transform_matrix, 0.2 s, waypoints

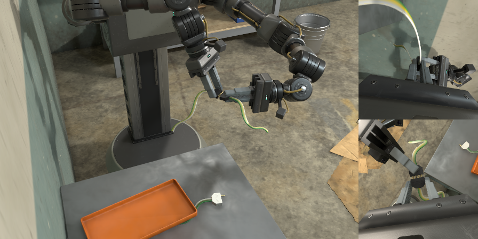R 598 43 165, 35 27 -90, 66 -75 4, 34. L 626 73 155, -19 -98 2, -2 3 100, 9. Camera 1428 -352 809, -73 25 -64, 34 94 -2
right matrix: 0.661 0.663 0.352 0.598 0.608 -0.748 0.266 0.043 0.439 0.038 -0.897 0.165; gripper: 0.034
left matrix: 0.982 -0.024 -0.189 0.626 -0.189 0.030 -0.982 0.073 0.029 0.999 0.025 0.155; gripper: 0.009

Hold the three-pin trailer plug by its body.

right matrix: 0.663 0.670 0.335 0.593 0.619 -0.742 0.258 0.039 0.421 0.037 -0.906 0.167; gripper: 0.001
left matrix: 0.984 -0.026 -0.174 0.642 -0.174 0.028 -0.984 0.089 0.030 0.999 0.023 0.155; gripper: 0.000
